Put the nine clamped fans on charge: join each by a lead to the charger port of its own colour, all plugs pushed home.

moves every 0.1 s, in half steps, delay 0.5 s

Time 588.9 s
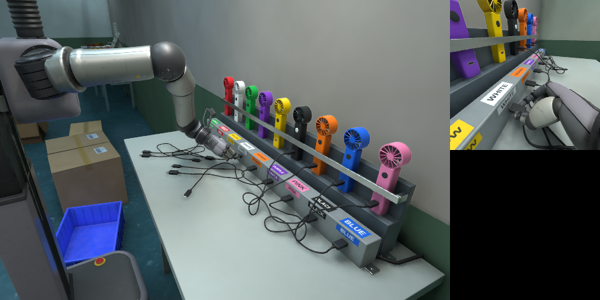C525 R508606464567566532543500410004t511528604i513552605m506538552r492537547e464523424

hold
R510500510
hold
R510500510
R512500511
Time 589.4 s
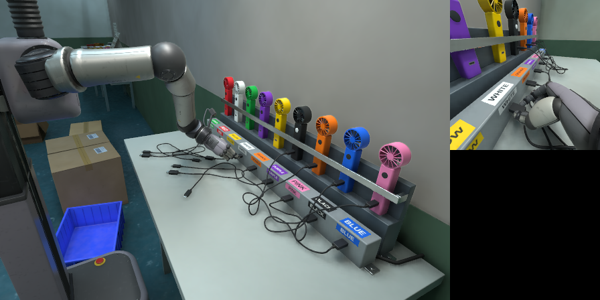C525 R509606464567566532543500410004t513528604i513552605m506538552r492537547e464523424

hold
hold
hold
hold
hold
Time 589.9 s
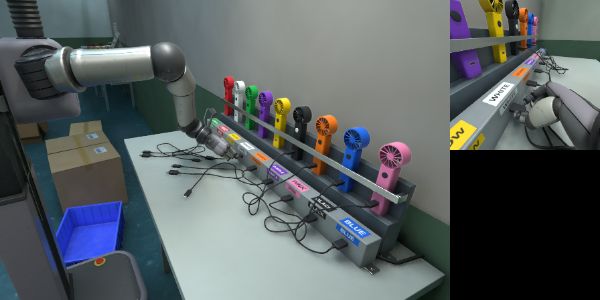C525 R509606464567566532543500410004t512529604i513553605m506538552r492537547e464523424

R507500508
R504500505t505521491i504477490
R499500502t502507498i501492498
R498498499t500499500i500501500
R498498499501500498500t499498500i498502500
R497498498t500497500i500502500
R494496498t500496500i500503500
R491492496t500490500i500507499m500499504r500498504
R480482493t500492501i500505500m500498506r500497505
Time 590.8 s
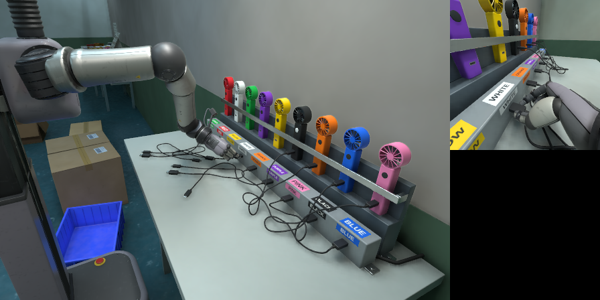C525 R509606464567566533543500410005t513528604i513554606m506538552r492537547e464523424

R473474489500502500500t501497501i500500499m499499507r500498505
R468470489500512500500i500497500m499500505r500499505
R467470487500526500500m500500504
R462466487500546500500m500500502
R455464483499562502500m500500502r500500501
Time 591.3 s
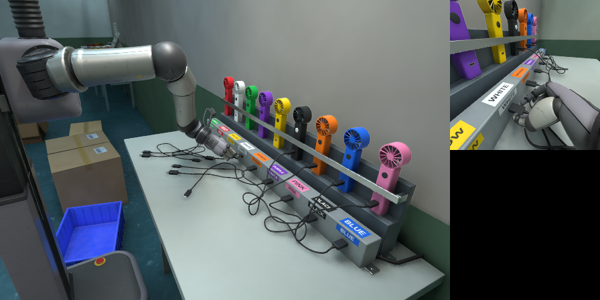C525 R508605464568566533543501410015t512521604i513560605m506537554r492535549e464522423

R451464478499572502500r500500501
R451470473499576502500
R454478468499576502500e493494535
R458486463499576502500e489482544
R460490460499576502500e485472549
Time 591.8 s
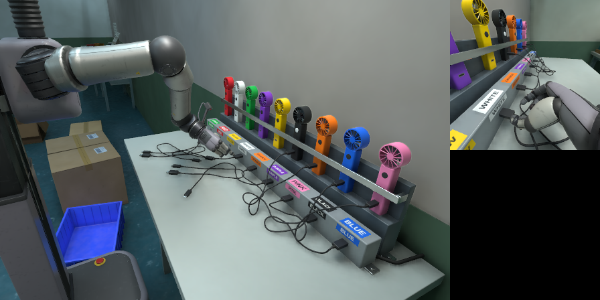C525 R502599460572566521527501404015t513520605i513558605m505536561r492534555e463519424

R460494460500578500500e487478538
R463494459500578500500e489484527
R465496456500578500500e498498506
R465496456502576501500e502500494
R465498453502576501500e505502486
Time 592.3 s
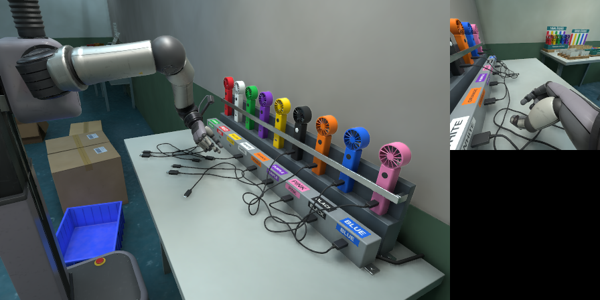C525 R492594452572567481473501404015t513520605i513558605m505536562r492534555e462518431

R467498455502576501500
R467500455500576500500
R468504453500576503500
R469512451500576503500
R471522453502578501500
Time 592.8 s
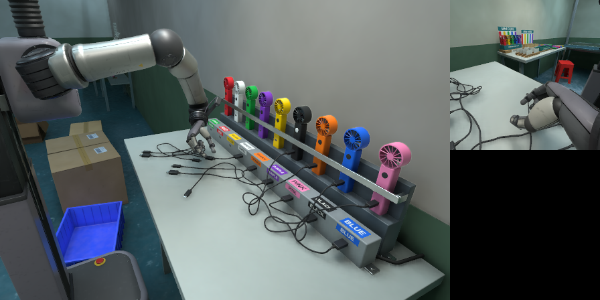C525 R484594442550567446426501433015t513520605i513558605m505536562r492534556e461516433

R471532455500576500500
R473540462500568500500
R477542470500558500500
R483536480500544500500e503536460
R488528486500532500500
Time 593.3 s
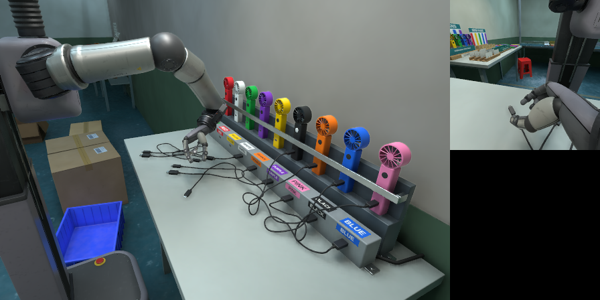C525 R477595432513568428402500482015t513520605i513558605m505536562r492534556e463519423

R493516492
hold
hold
hold
R504508495501502498500t500502500
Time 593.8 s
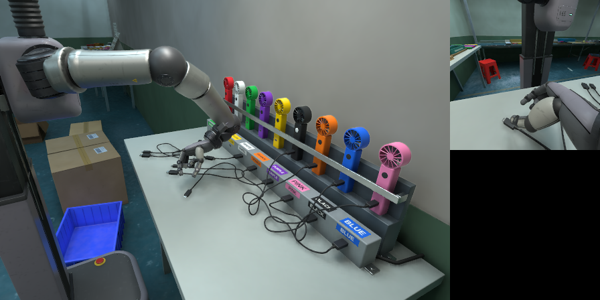C525 R471603425481568429403500526015t513520605i513558605m505536562r492534556e464526413

R508518489t501508499i501494499r500500499
R514528485t500502500i500499500r500501500
R512532487500502500500r500500501
R508530493r500500501
R502528497
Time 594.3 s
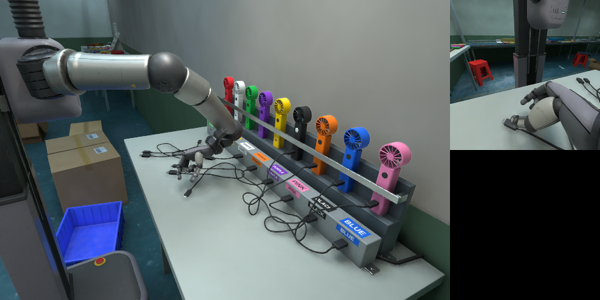C525 R471605424477568430405500531015t513520605i513558605m505536562r492534556e464527412

R498520499
R497512500
hold
hold
R499500502
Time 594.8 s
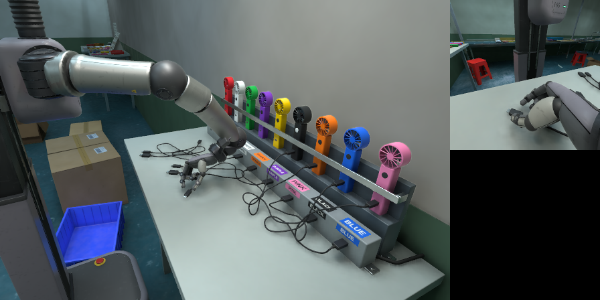C525 R473611421476568431405500533012t513522605i513557605m505536562r492534556e464533414

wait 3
R497500500t500504499i500498500r500500499
R497502500498498499500t500508498i500494499m500500499r500500498
R497504500t500506500i500495500m500500501r500500499
R497504500i500496500
R498504499500498500500i500497501m500500501r500500501
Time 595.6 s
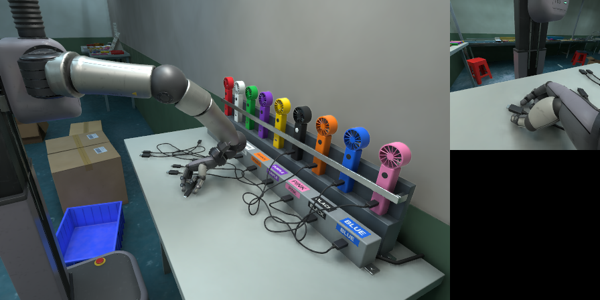C525 R473613421476568431405500533012t513522605i513557605m505536562r492534556e464534414

R498504499t499504500i500496500
Rt499500500i500498500
Rt499505498i500496498m500500499
R500502497t500509497i501491497m500500497r500500498
Rt500512496i502489496
R500500500m500500497r500500497
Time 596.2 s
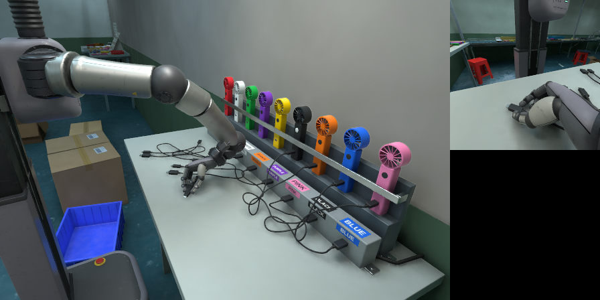C525 R473613422477568430405500531004t514528605i513552606m505536563r492534555e464535415

R500498500i502489496m500500497
Rr500500498
Rm500500497r500500498
Rt500506498i501493498r500500498
R497498500t500504499i500496499m500500497r500500498
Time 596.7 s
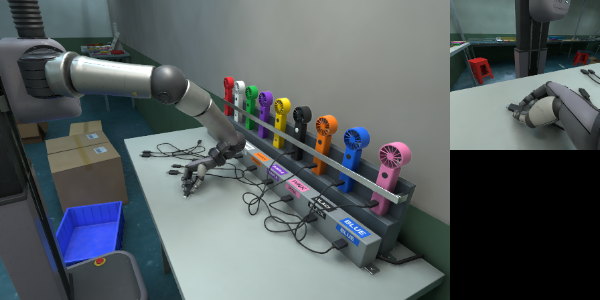C525 R473614421477568430405500531001t514530604i514551605m505536560r492534553e464535415

Rm500501498r500501498
Rm500501499
R502490504500494500500t500504499m500500501r500501500
R506476512500482500500
R513456525500464500500i500496499r500500501
R523438540500446500500t500504499m500500501
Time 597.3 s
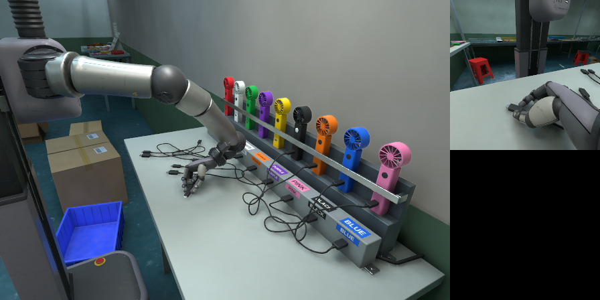C525 R473613421477568430405500531002t513529604i513551605m505537555r492534550e464534415

R530430550500432500500
R536434555498426499500
R539444557498424499500
R541456559498424499500
R543464560500424500500
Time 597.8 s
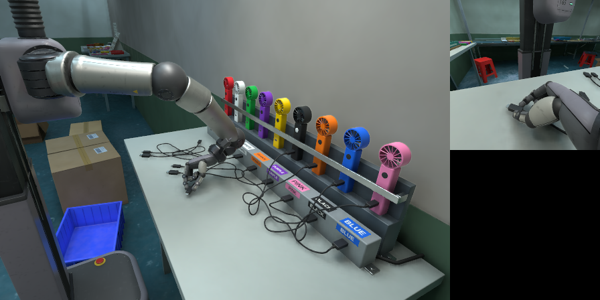C525 R475609423486568428402500519002t513529604i513551605m505537556r492535550e464530418

R543470560500424500500
R545472559500422500500
R545472559500422500500
R547472558500424500500
R545472557500424500500
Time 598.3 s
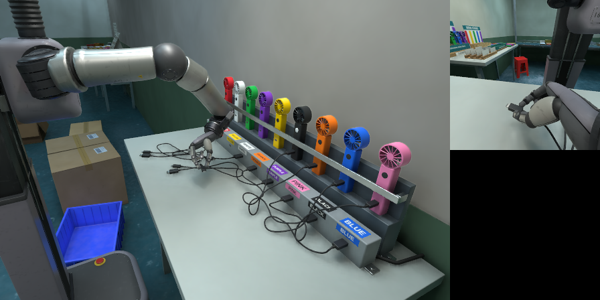C525 R485597435525568431406500466002t513529604i513551605m506537556r492535550e462522431

R546472555500424500500
R546472555500424500500
R550472553501424498500
R553474553501424498500
R557478548501424498500
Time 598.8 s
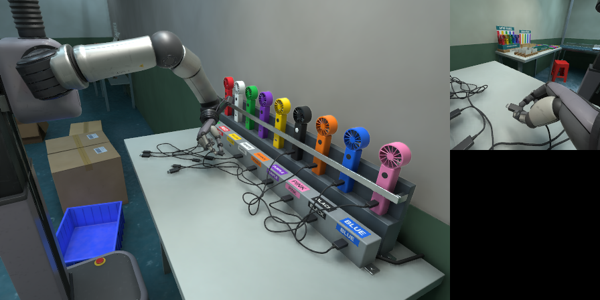C525 R496592448558568455438500421002t513529604i513551605m506537556r492535550e459515439

R561484546500424500500
R559490537500428500500
R557494531500436500500t501505499i501494499
R546496522500448500500t501506498i501494498
R536498515500462500500t501507498i501493498m500500499
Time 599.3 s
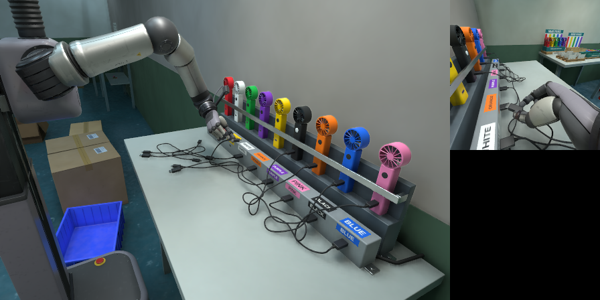C525 R507586461573568493489501401002t513529604i513551605m506537556r492535550e457507438

R522498511500474500500t501506498r500500499
R511498506t501504499i501495499
Rm500500501r499500500
Rr500500501
hold
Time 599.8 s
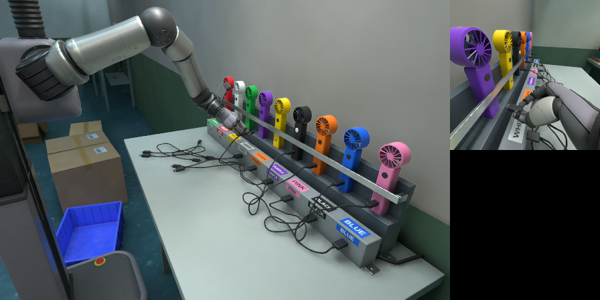C525 R519585469568569526536500407002t513529604i513551605m506537556r492535550e457504433

hold
R499496504498506503500
R500496507494512505500
R501496508494512505500
R502498507
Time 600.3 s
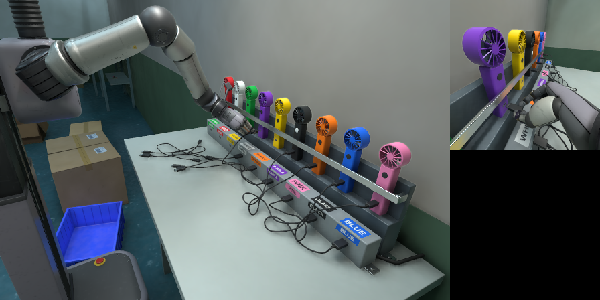C525 R522585470565569532543501410002t514529604i513551606m506537557r492535550e457504432

R503498502
R503498502
hold
hold
R500498503
hold
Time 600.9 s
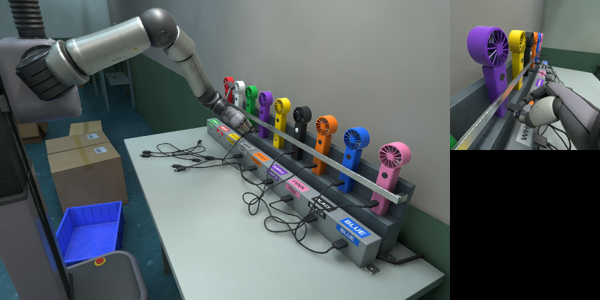C525 R522585471565571526538499408002t514529604i513551606m506537557r492535550e457505434

hold
hold
R499500502507502498500t502506499i501493498
R499502502511504496500t502507498m500500499r500500499
R499502504504506491500t502508498i501491497m500500498
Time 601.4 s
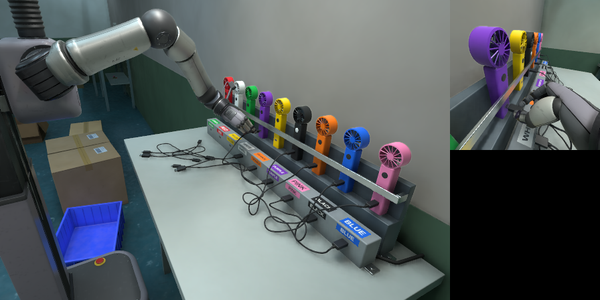C525 R523585471565571526538499408002t513529604i513551606m506537557r492535550e457505434

R499502504493506490500t502509497r500501498
R501498506487502498500t502509497i501490497m500500498
R503496502490498510500m500501498r500501498
R506494499499494514500
R505496496507492510500
R503500500504494501500
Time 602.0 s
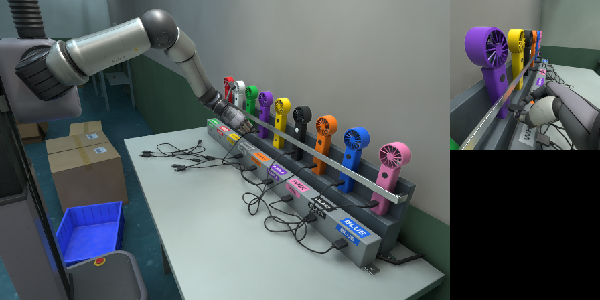C525 R523585471568568527536501407002t513529605i513550605m506537556r492535550e457506436

R500504503499498492500
R499504504497502490500
R501502506502504494500
hold
R502500501
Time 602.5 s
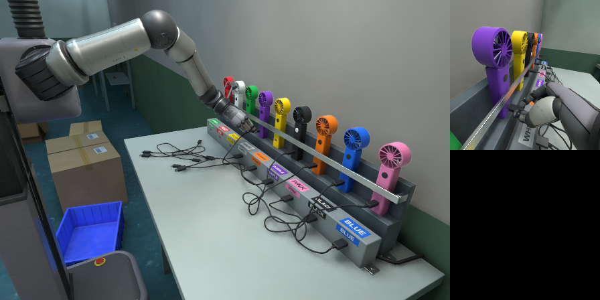C525 R523585471564572527538500408002t513530604i513550606m506538553r492536547e457505434

hold
hold
Rt502511497i502488496
R503500502t503515495i503485494
Ri503484494
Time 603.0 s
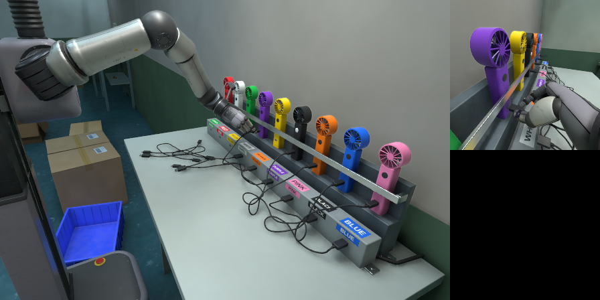C525 R523585471567569526537499407002t513530604i513550606m506538553r492536547e457506435

R505502504502502501500m500500499
Rt503515495
R505502506
hold
R506500505
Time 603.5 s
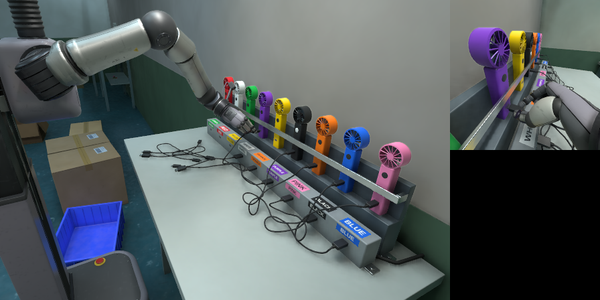C525 R523585471567569526537499407001t513530604i514550605m506538553r492536547e457506435

R506500505
hold
hold
Rt505521491i503478490
R506502505t506523490i504477489
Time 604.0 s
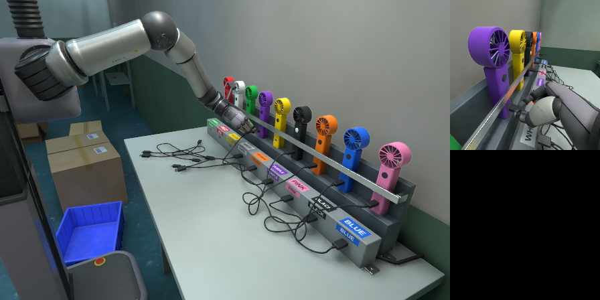C525 R523585471567569526536500407001t513530604i514550605m506538552r492536547e457506435

R508502506
Ri504476488
R510500507
R510500507i505477489
hold
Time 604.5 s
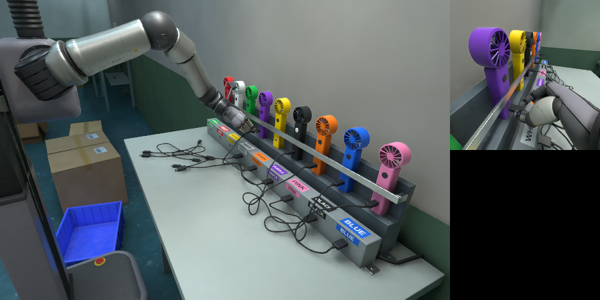C525 R523585471567569526536500407001t513531604i515550606m506538552r492536547e457506435

R510502507
hold
hold
hold
hold
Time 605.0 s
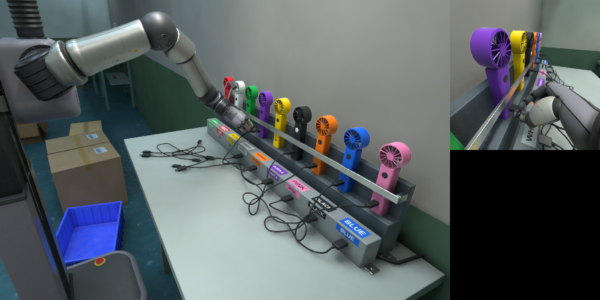C525 R524585472567569526536500407001t513530604i513550605m506538552r492536547e457507436

R510502507t506527487i506473486
R511502508t506528486i506472485
R512502507
R514502508t507528486
hold
hold
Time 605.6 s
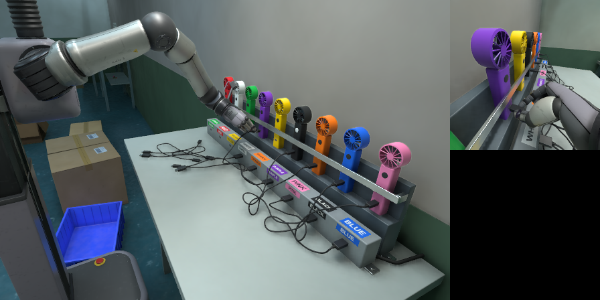C525 R524585472567569526536500407000t513531604i513550605m506538552r492536547e457507436

R514504508
R514504508503498500500
hold
R511504508
hold
hold
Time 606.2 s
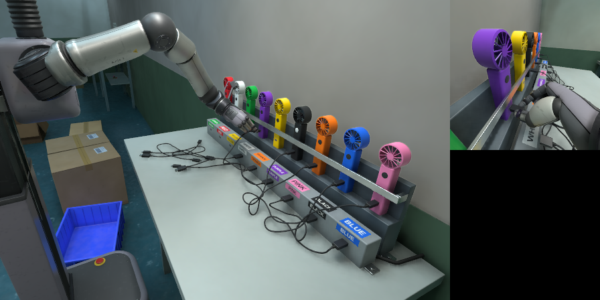C525 R524585472567569526536500407000t513531604i513550605m506538552r492536547e457507436

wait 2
R508500506
R503500502t506522491i505477490
R501498498t502508498i501492498
R500498497t500499500i500501500
R500498497t500498500i500502500
R498498499t500497499i500503499
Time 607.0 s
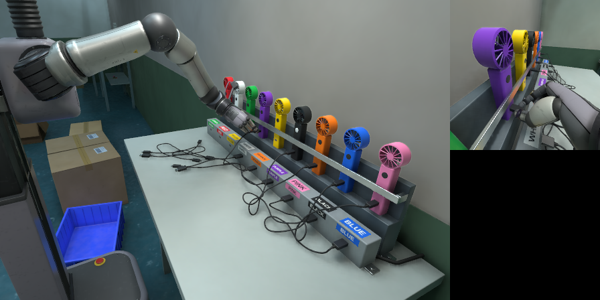C525 R525585472567569527536501407000t513531604i513550605m506538552r492536547e458507436

R496496499t501496500i500503500
R490492497t501491500i500507500m500499504r500499503
R480482493t500493500i500504500m500499503r500498505
R471474488498498499500m500500505r500498506
R460472483494490498500t500496500i500503500m500500505
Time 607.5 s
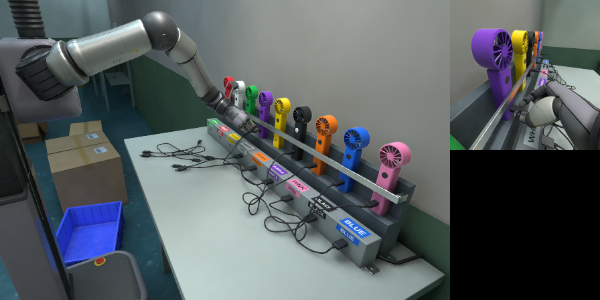C525 R525585472567569527537501407005t512528604i513553605m506538552r492536547e458506435

R448480476489478494500m500500505r500500503
R431484465483462490500m500500504r500500502
R414490458481446486500m500500503
R411496458482436484500t500499500
R419506464485432484500
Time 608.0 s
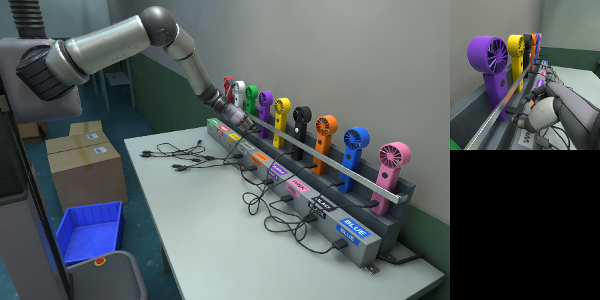C525 R521582470567569528538500408015t513520604i513558605m506537558r492534553e456502432

R433516472489430484500
R446522479492430487500
R451526485496428489500
R454528488499428492500
R456530489500426493500
